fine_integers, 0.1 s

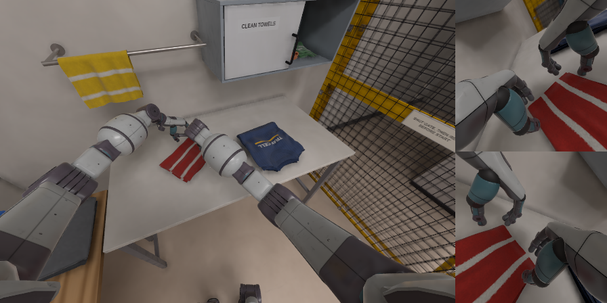R 785 142 82, 5 0 -100, 99 -10 5, 48, tips 21 24 153, 30 92 154, 6 92 154. L 852 277 84, 3 -3 -100, -70 71 -5, 48, tips 21 -24 153, 30 -92 155, 6 -92 154. Base. Head 0 48. Camera 118 0 759, 67 0 -74, 0 -100 0
78485,14200,8226,23008,20828,543,4776,2132,2407,15302,2950,9208,15428,588,9238,15438,85194,27746,8449,-11822,28923,-677,4756,2112,-2426,15324,2985,-9211,15463,601,-9234,15439,0,0,0,-7,8361

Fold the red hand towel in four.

78467,14185,8251,23001,20818,539,4751,2144,2407,15303,2948,9213,15425,592,9197,15433,85173,27727,8487,-11819,28912,-689,4779,2123,-2426,15326,2982,-9177,15459,605,-9191,15431,295,1723,-373,-12,8361
